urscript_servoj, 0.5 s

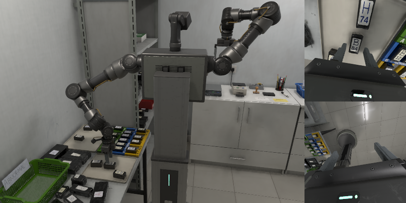R joints -17 136 55 132 -73 50 170, 339 -307 1389, 0 0 -100, 0 -100 0, 110. L joints -27 64 -99 115 50 -41 -33, -101 385 822, 0 0 -100, 100 0 0, 52. Torso joints 906. Base. Camera -1336 -99 1729, 91 15 -37, 16 -99 -1
servoj([-0.2898, 2.3821, 0.9608, 2.3053, -1.2754, 0.8764, 2.9661]) # right
rq_move(0) # right
servoj([-0.4750, 1.1195, -1.7282, 2.0091, 0.8740, -0.7102, -0.5823]) # left
rq_move(134) # left
set_torso([0.906])
set_base([0.000, 0.000, 0.0000])

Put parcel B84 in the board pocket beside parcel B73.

servoj([-0.4527, 1.0984, -1.7188, 1.9664, 0.8229, -0.7144, -0.5382]) # left
set_base([0.000, 0.000, -0.0002])
